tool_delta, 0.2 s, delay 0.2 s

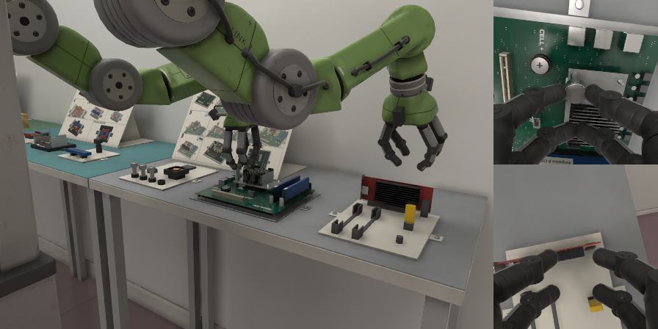R 338 172 741, 30 90 30, 71 0 -71, 30, tips 18 -23 147, 18 23 147, -18 23 147, -18 -23 147. L -5 234 915, 6 100 -4, 50 0 87, 14, tips 19 14 146, 18 -16 146, -18 -6 143, -18 7 143. Base. Camera 1192, 0 25 97, 100 -1 0

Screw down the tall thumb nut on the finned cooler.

R500500500500500500501t500499500i500501500m500500500r500500500 L507486499508500611486t500494497i500510497m500501500r500499500 B500500500
